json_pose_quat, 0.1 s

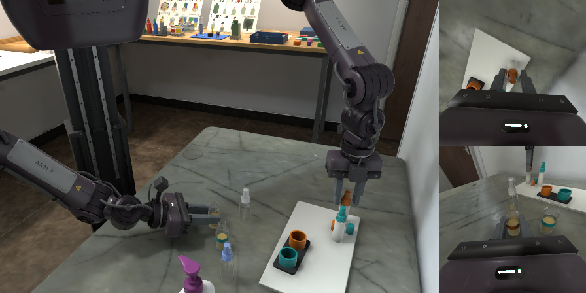R 321 181 35, 22 94 -26, 97 -23 0, 27. L 476 458 80, 0 0 -100, 55 83 0, 34. Base. Camera 898 -110 573, -77 42 -47, 48 88 -1
{"right": {"position": [0.321, 0.181, 0.035], "rotation": [0.379, -0.621, -0.493, -0.477], "gripper": 0.027}, "left": {"position": [0.476, 0.458, 0.080], "rotation": [0.001, -0.288, -0.958, -0.001], "gripper": 0.034}, "base": [0.000, 0.000, 0.000]}

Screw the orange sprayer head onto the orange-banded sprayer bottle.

{"right": {"position": [0.321, 0.181, 0.034], "rotation": [0.378, -0.621, -0.493, -0.477], "gripper": 0.017}, "left": {"position": [0.475, 0.459, 0.080], "rotation": [0.002, -0.288, -0.958, 0.000], "gripper": 0.012}}
